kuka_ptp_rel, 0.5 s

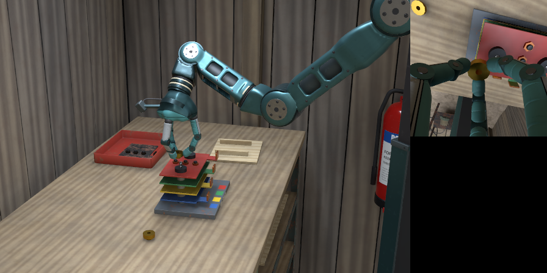R joints 56 40 78 43 -109 111, 415 -375 1025, 1 0 -100, -86 -51 -1, 23, tips 0 -21 151, 18 10 152, -17 10 152. Torso joints 771. Base. Camera 1003 844 1555, -45 -82 -34, -88 48 0

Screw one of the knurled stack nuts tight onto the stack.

PTP_REL {A1 2.93, A2 1.70, A3 -7.45, A4 -0.37, A5 -0.04, A6 -9.04}
GRIP(8.5)
